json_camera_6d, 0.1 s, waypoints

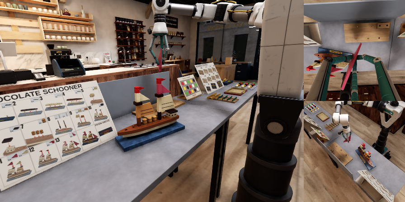R 47 -214 855, 3 95 30, 97 -10 22, 2, tips 0 -10 200, 5 3 199, -5 4 199. Base. Camera 386, -3 -95 -30
{"arm": {"position": [0.047, -0.214, 0.855], "rotation": [-0.240, -0.290, 0.926, 0.971, -0.097, 0.221], "gripper": 0.002, "thumb": [0.000, -0.010, 0.200], "index": [0.005, 0.003, 0.199], "middle": [-0.005, 0.004, 0.199]}, "base": [0.000, 0.000, 0.000]}

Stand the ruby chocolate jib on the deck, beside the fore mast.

{"arm": {"position": [0.024, -0.231, 0.814], "rotation": [-0.425, -0.262, 0.867, 0.905, -0.151, 0.398], "gripper": 0.000, "thumb": [0.000, 0.004, 0.195], "index": [-0.003, -0.008, 0.194], "middle": [0.004, -0.005, 0.194]}, "base": [0.000, 0.000, 0.000]}
